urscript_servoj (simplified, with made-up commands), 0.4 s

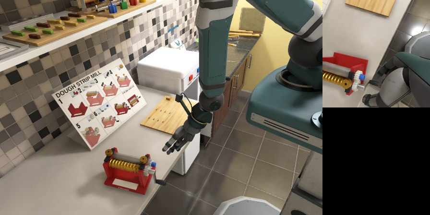R joints -51 43 140 -32 145, 322 338 1019, 25 86 -45, 19 -50 -85, 25, tips 15 19 124, 15 74 125, 6 43 73. Torso joints 852. Base. Camera -51 699 1585, 59 -55 -59, -72 -69 -8
servoj([-0.8945, 0.7427, 2.4393, -0.5599, 2.5288])
rq_move(190)
set_thumb([0.015, 0.019, 0.124])
set_index([0.015, 0.074, 0.125])
set_middle([0.006, 0.043, 0.073])
set_torso([0.852])
set_base([0.000, 0.000, 0.0000])

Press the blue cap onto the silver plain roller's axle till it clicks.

servoj([-0.8960, 0.7376, 2.4442, -0.5605, 2.5299])
set_middle([0.006, 0.043, 0.074])
set_base([0.000, 0.000, 0.0003])
